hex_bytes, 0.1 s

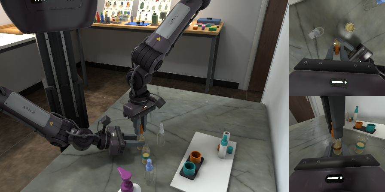R -23 538 645, 93 26 26, 27 0 -96, 27. L -21 488 646, 0 100 0, -71 0 -70, 20. Base. Camera 573, -1 47 88, 100 1 0

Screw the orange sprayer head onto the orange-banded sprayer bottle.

800800800800800800D8C80A80A8008037FF641E92800800800
